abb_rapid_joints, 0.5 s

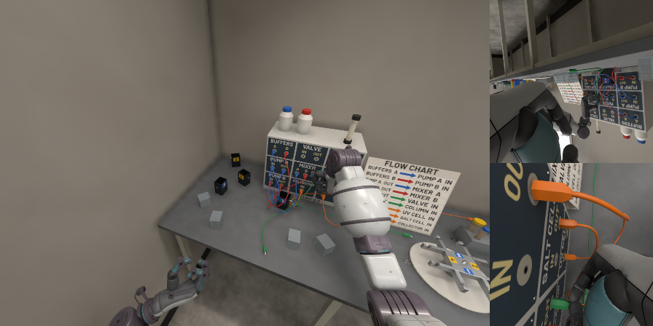R joints 40 22 0 93 25 -100 144, 785 -377 962, 72 40 -56, -37 -46 -81, 0, tips 22 50 133, 27 67 136, 9 55 82. L joints -9 21 -3 108 -49 57 -78, 461 136 937, 56 -42 72, -1 86 51, 7, tips 24 -39 133, 26 -77 135, 9 -54 93. Torso joints 542. Base. Camera 146 -3 1538, 82 -6 -57, -7 -100 0
T_ROB_R: MoveAbsJ [40.3,22.0,0.4,93.4,24.7,-100.0,144.0], vmax, fine, tool0;
T_ROB_R: g_MoveTo 0.0;
T_ROB_R: Set_thumb [21.7,50.5,133.1];
T_ROB_R: Set_index [27.4,66.5,136.3];
T_ROB_R: Set_middle [8.8,55.1,81.5];
T_ROB_L: MoveAbsJ [-9.4,20.6,-3.0,108.5,-49.4,56.5,-78.2], vmax, fine, tool0;
T_ROB_L: g_MoveTo 6.7;
T_ROB_L: Set_thumb [24.0,-38.9,133.1];
T_ROB_L: Set_index [26.3,-77.3,135.2];
T_ROB_L: Set_middle [8.9,-54.5,93.0];
Set_torso [541.9];
Set_base [0.0,0.0,0.0];

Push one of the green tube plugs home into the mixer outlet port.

T_ROB_R: MoveAbsJ [39.9,21.8,0.5,94.1,24.4,-100.0,144.1], vmax, fine, tool0;
T_ROB_R: g_MoveTo 0.1;
T_ROB_R: Set_thumb [27.8,70.7,120.1];
T_ROB_R: Set_index [32.4,45.6,121.4];
T_ROB_R: Set_middle [8.8,56.0,80.9];
T_ROB_L: MoveAbsJ [-9.5,20.6,-3.0,108.3,-49.4,56.6,-78.2], vmax, fine, tool0;
T_ROB_L: g_MoveTo 6.8;
T_ROB_L: Set_thumb [24.2,-38.1,133.1];
T_ROB_L: Set_index [26.0,-77.2,135.2];
T_ROB_L: Set_middle [8.9,-54.5,93.1];
Set_base [0.7,-0.3,0.0];
